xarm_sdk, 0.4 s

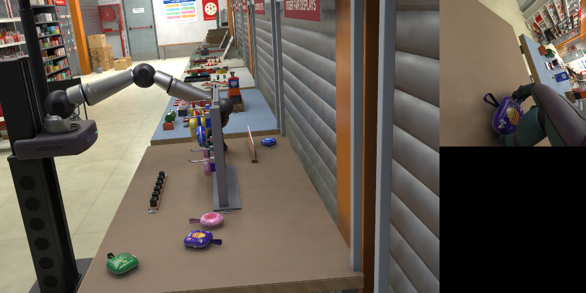R 667 177 21, 20 16 -97, -64 77 -1, 64, tips 15 8 125, 24 87 125, 6 87 125, -10 40 61, -21 40 55. Base. Camera 702 -1714 617, -1 95 -30, 100 -1 -9
arm.set_servo_cartesian([667.3, 177.5, 20.9, -179.6, 15.0, -140.1])
arm.set_gripper_position(567)
arm.move_thumb(14.6, 7.7, 124.7)
arm.move_index(23.8, 86.7, 125.4)
arm.move_middle(6.1, 86.7, 125.1)
arm.move_ring(-9.7, 40.2, 61.0)
arm.move_little(-20.7, 39.7, 55.0)
base.move(0.0, 0.0, 0.0)

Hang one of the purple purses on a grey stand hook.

arm.set_servo_cartesian([616.4, 169.0, 77.9, -181.6, 15.4, -152.8])
arm.set_gripper_position(439)
arm.move_thumb(16.2, 30.3, 121.7)
arm.move_index(22.8, 74.7, 124.4)
arm.move_middle(6.1, 74.5, 123.3)
arm.move_ring(-9.7, 40.2, 58.0)
arm.move_little(-21.0, 40.5, 51.9)
base.move(0.1, 0.1, 0.0)
